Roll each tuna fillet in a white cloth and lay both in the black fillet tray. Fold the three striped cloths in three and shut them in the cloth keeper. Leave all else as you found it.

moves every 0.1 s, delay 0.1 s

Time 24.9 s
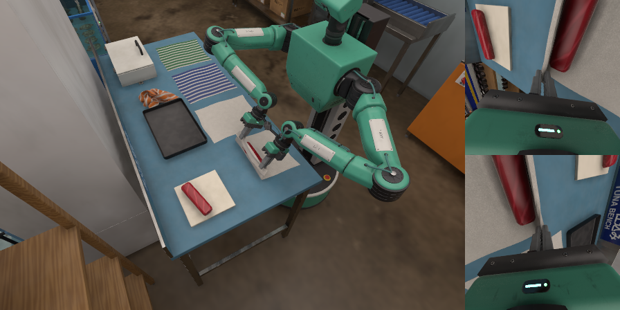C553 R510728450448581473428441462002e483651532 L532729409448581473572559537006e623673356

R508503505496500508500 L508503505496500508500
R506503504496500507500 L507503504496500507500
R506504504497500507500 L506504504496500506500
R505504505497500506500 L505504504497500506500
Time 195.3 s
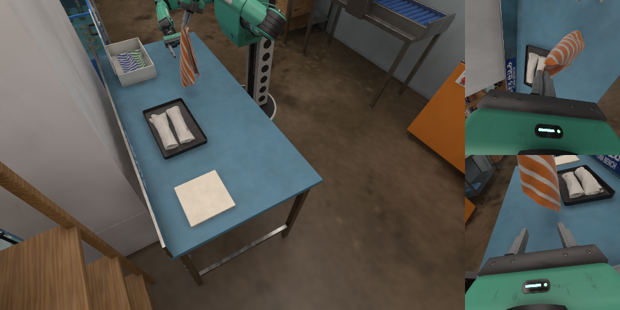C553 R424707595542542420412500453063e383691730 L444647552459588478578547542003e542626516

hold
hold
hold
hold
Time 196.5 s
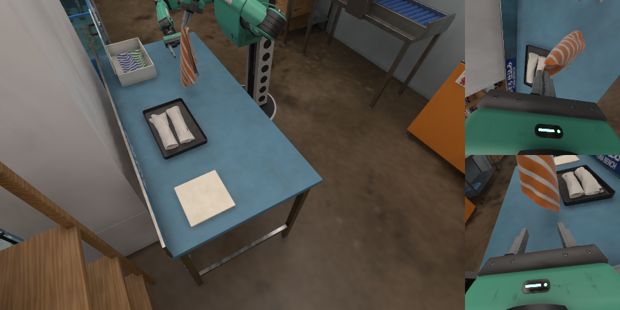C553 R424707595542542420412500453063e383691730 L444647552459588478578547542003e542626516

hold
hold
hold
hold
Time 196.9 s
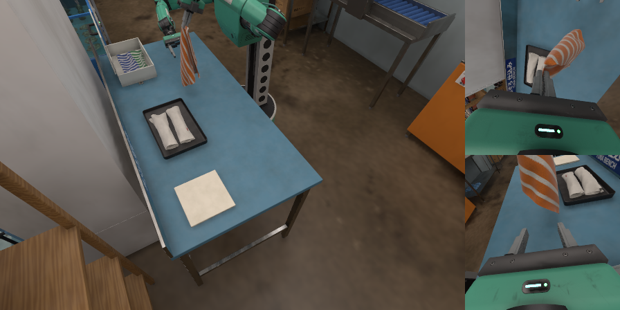C553 R424707595542542420412500453063e383691730 L444647552459588478578547542003e542626516

hold
hold
hold
hold
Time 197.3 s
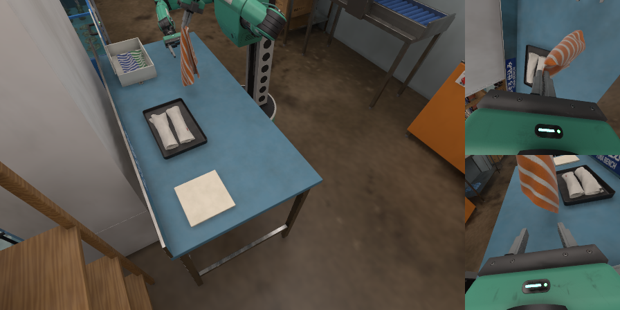C553 R424707595542542420412500453063e383691730 L444647552459588478578547542003e542626516

hold
hold
R500499500 L501498501500503500500
R500499499499499500500 L502498501500507500500
R500499497498498500500 L503498500500509500500e506504499
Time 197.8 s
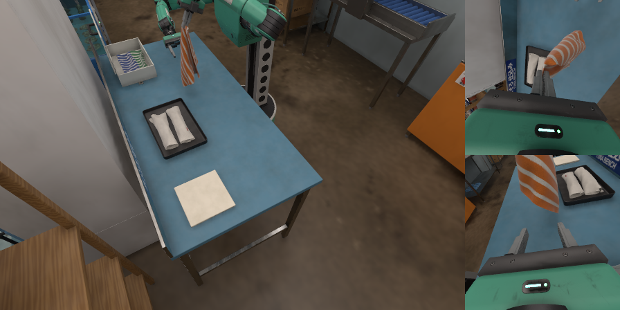C553 R424707594543542420412500453063e383691729 L444647552458588479579547539003e542626516

R500499496498498499497 L503498500500511500500
R500499496499498499500 L503497500499513500500
R499498496498498499500 L504497500499514501500
R500498495498498499500 L504497500500515501500
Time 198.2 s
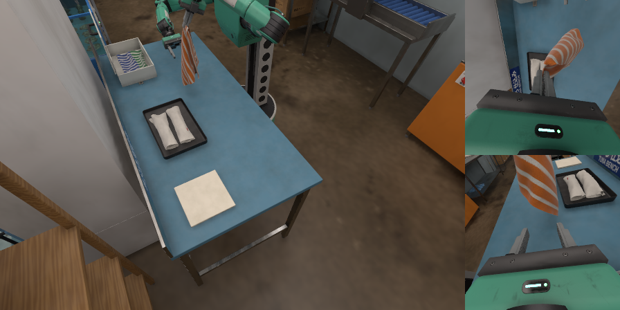C553 R424707592546540420413500450060e383694728 L445646551455588486585547524003e545629515

R500499494498498499500 L505497501500516500500
R499499493497498499500 L505497500500517500500
R499499494497498498497 L505497500500518500500
R500499493498498498500 L505497500500519500500e506507498
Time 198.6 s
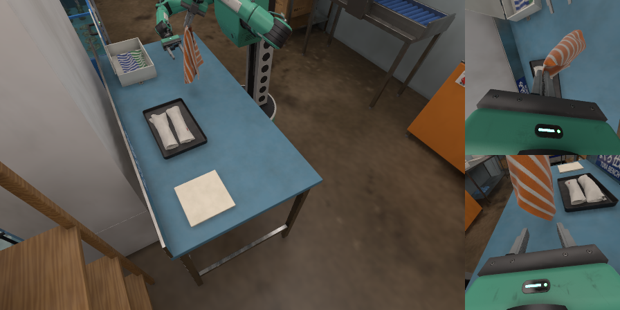C553 R423706589549536420415500448057e384698725 L447646551453588498588547503003e548634513

R500499493498497498500 L505497501500519500500
R500498493497497499500 L506497501500519500500
R500499493497498499496 L505497500500518500500
R500499493498498499500 L505497500500518500500
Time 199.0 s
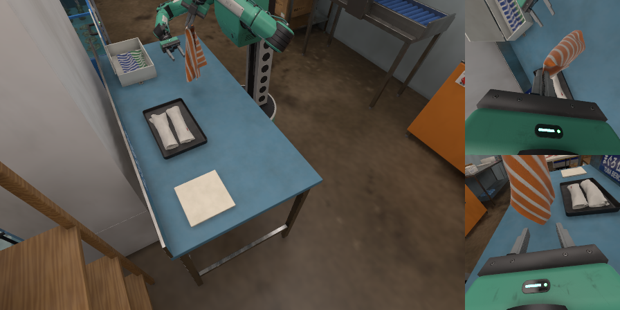C553 R423706586553532421417500444052e385702721 L449645551455588512586547478003e551637512

R500498493498498498500 L505498501500518500500
R501498493498498498500 L505498501500517500500
R501499493498498499500 L505498501500516500500
R501498493498498499500 L505498501500516500500e499500500
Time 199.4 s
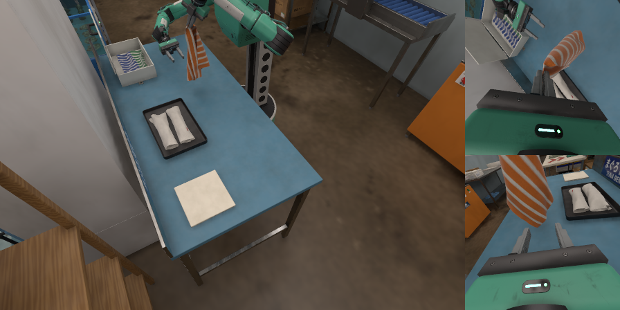C553 R423706582556529422419500442053e386705717 L451644550459588523577547457003e551640512

R502498493498498499497 L504498501499516501500
R502498492498498499500 L504498501499516501500
R503499490498498498500 L505499501500517500500
R503499489498498498500 L505499500500518500500
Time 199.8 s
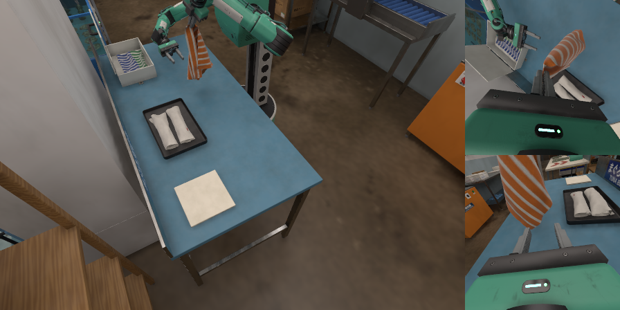C553 R423706578559525423421500439050e387708713 L453644550466588532564547439003e550641511

R504498489498498498497 L505499500500518500500
R503498489498498499500 L505498501500518500500
R504498489498498499500 L505498501500518500500
R503498489498498499500 L505499500500518500500e491497500
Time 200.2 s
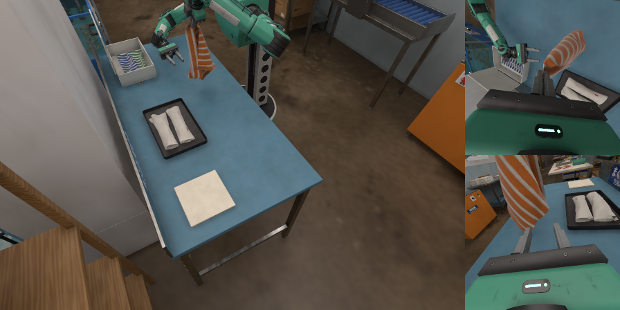C553 R425706573562522425423500436047e389711707 L455644549476588540545547424003e547642511

R504498488498498498500 L505499500500517500500
R504498489498499498500 L505498501499517500500
R505499489498499499497 L505499501499516500500
R504498490498498499500 L504499500500515500500
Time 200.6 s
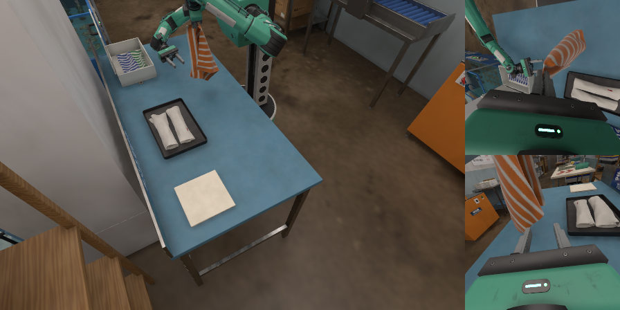C553 R426705567564518426424500435047e391713700 L457644549487588545524547415003e544641511

R503498491498498499500 L504499500500514500500
R503498492498499499500 L504499500500513500500
R503499493499499499500 L503499501500511500500
R503499494 L503499501500509500500
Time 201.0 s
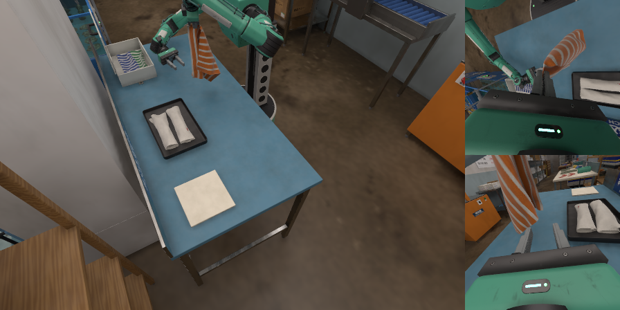C553 R427705563567515427426500433044e393715695 L458644548497588547506547412003e540641510

R502498495499499500497 L503499501499508500500e495497501
R502498497e501499494 L502498501499505500500
R501499499e500498497 L501498501500503500500
R500499500500500499500
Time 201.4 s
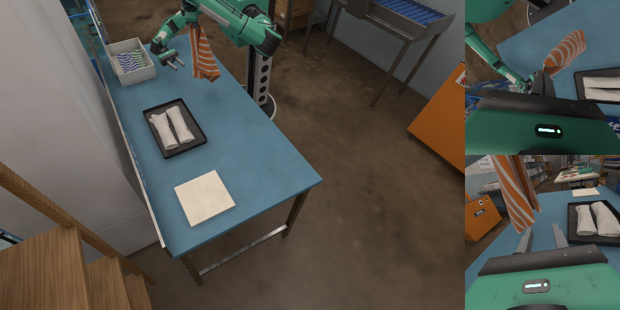C553 R428705560568515428427499432041e394715692 L459644548501588547498547412003e539641511

hold
hold
hold
hold
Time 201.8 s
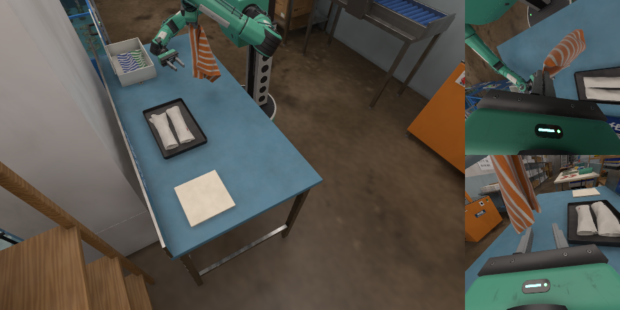C553 R428705560568514428427500432041e394715691 L459644547502588547497547412003e539641511

hold
hold
hold
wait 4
R502498498500498500497
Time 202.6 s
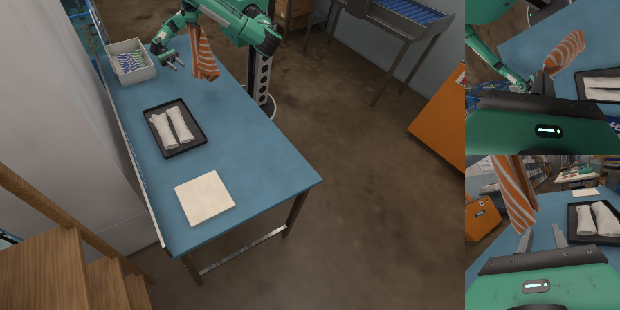C553 R428705560568514428427500432041e394715691 L459644547502588547497547412003e539641511

R504498493500495500500
R506498489499492500500
R506498487499491500500
R507498485500490500500
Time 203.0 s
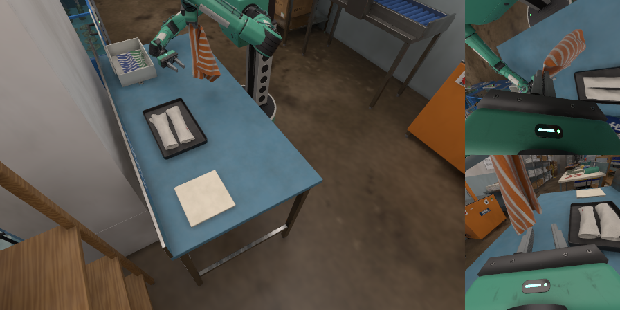C553 R429705557572514432432500427038e396714686 L459644547502588547497547412003e539641511

R508497484500490500497
R509498484500490500500
R509498485499490499500
R509498487499491499500
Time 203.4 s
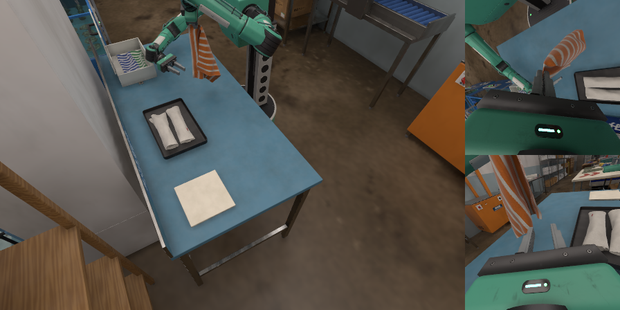C553 R432704550582513444444500417035e401711672 L459644547502588547497547412003e539641511

R509498488500493500500
R510499490500494500500
R511499492500495500497
R514499494500496500500
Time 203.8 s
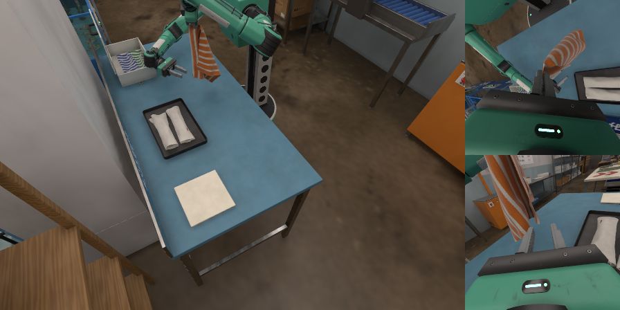C553 R436704544588512455454500411035e406707660 L459644547502588547497547412003e539641511

R517500496499496500500
R518500498499496499500
R518500499500497499500
R516500500500498500500
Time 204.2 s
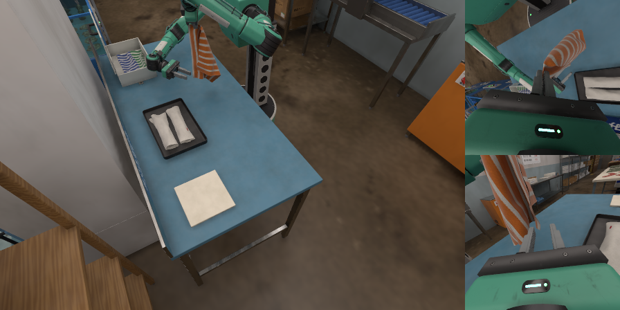C553 R443704541591511460460500408032e410706654 L459644547502588547497547412003e539641511

R515499500500498500500
R513499501
R512499501
R511499501
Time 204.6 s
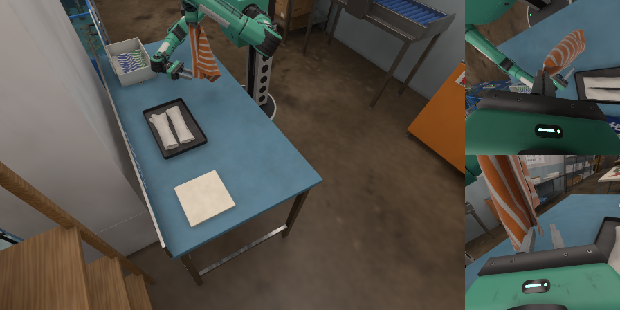C553 R449705540592511463463500407032e412707653 L459644547502588547497547412003e538641511

R510499501
R507499502
R505499502
hold
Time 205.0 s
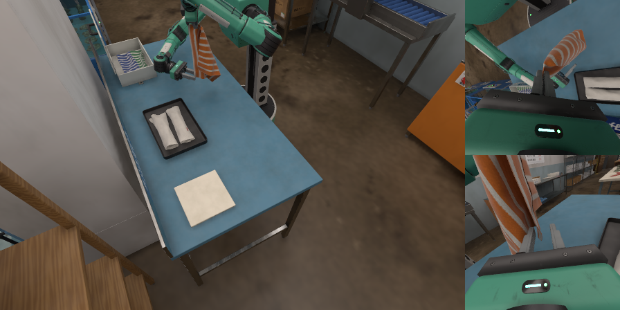C553 R453705540592511463463500407032e413708653 L459644547502588547497547412003e538641511

hold
hold
hold
hold
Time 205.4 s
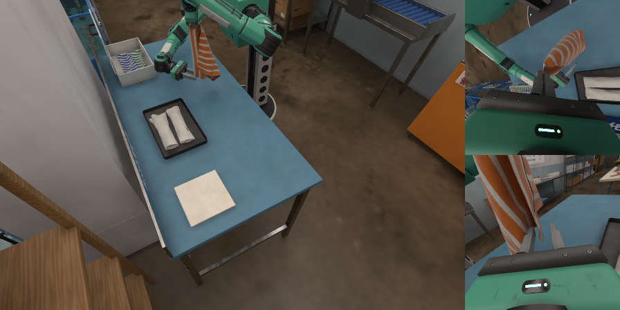C553 R454705540592511463463500407032e413708653 L459644547502588547497547412003e538641511

hold
hold
hold
hold
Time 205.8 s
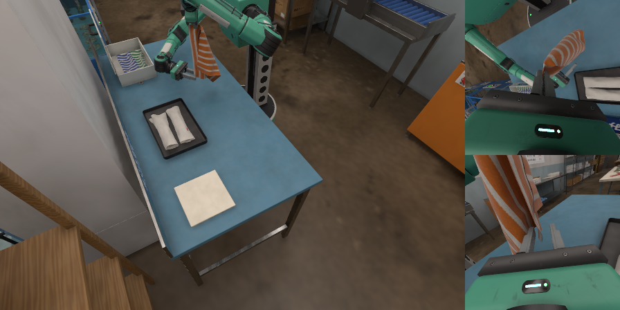C553 R454705540592511463463500407032e413708653 L459644547502588547497547412003e538641511

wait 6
R503499501500500500491
R504499501500500500482
R504499501
R503499501
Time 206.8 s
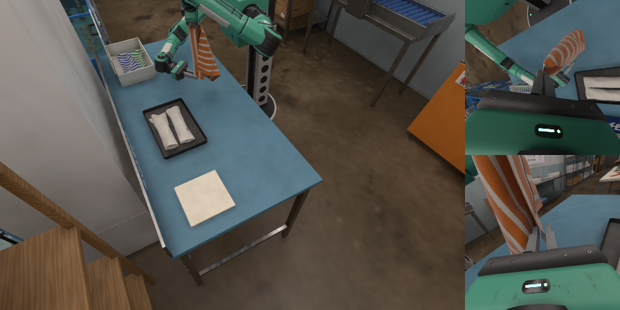C553 R454705540592511463463500407014e413708653 L459644547502588547497547412003e538641511

R503499501
hold
hold
R500498502499500500495
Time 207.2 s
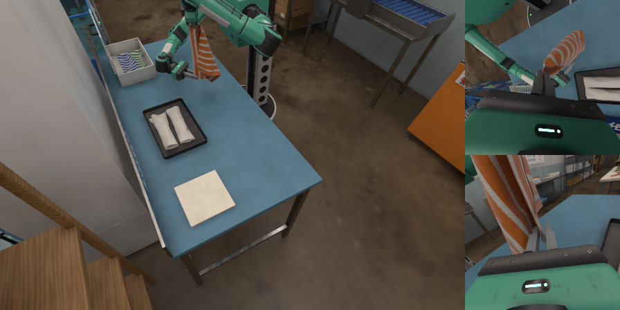C553 R455705540592511463463501407014e413708653 L459644547502588547497547412003e538641511

hold
hold
hold
hold
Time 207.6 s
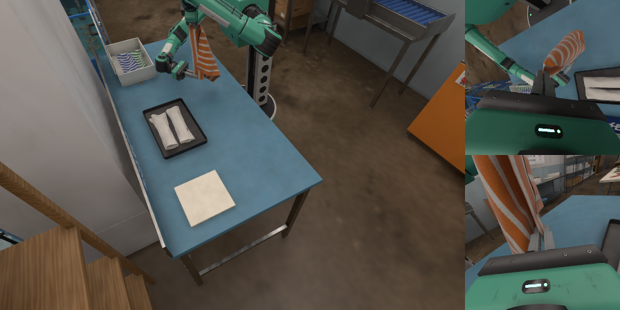C553 R455705540592511463463500407007e413708653 L459644547502588547497547412003e538641511

hold
hold
hold
hold
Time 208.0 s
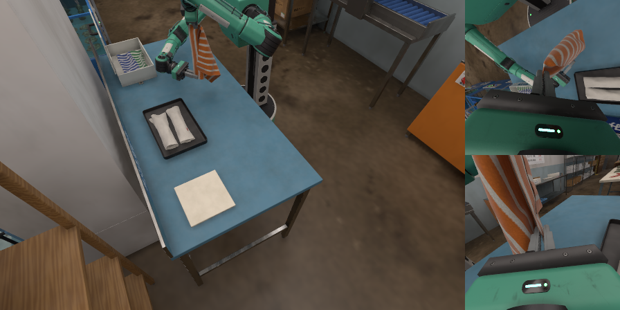C553 R455705540592511463463500407007e413708653 L459644547502588547497547412003e538641511

hold
hold
hold
hold
hold
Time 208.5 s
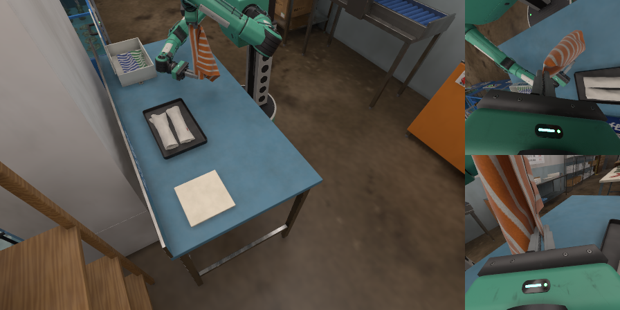C553 R455705540592511463463500407007e413708653 L459644547502588547497547412003e538641511

hold
hold
hold
hold
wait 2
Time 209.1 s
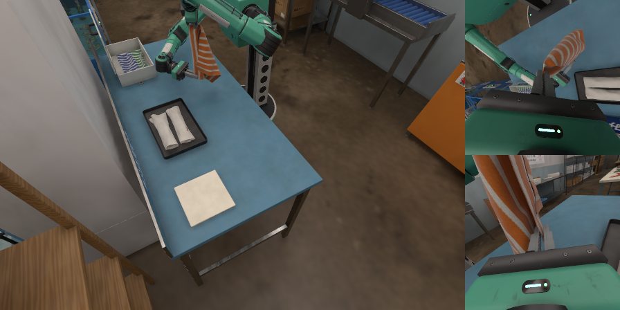C553 R455705540592511463463500407007e413708653 L459644547502588547497547412003e538641511

hold
hold
hold
hold
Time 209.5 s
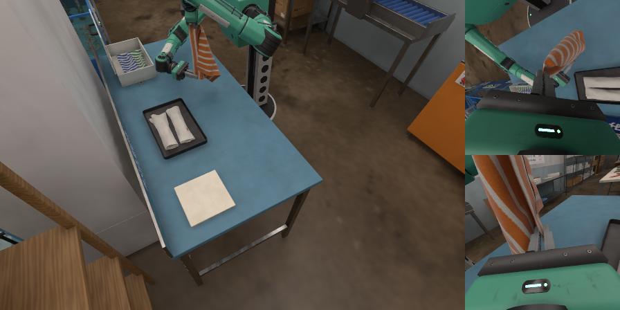C553 R455705540592511463463500407007e413708653 L459644547502588547497547412003e538641511

hold
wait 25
R501499501500500500495
hold
hold
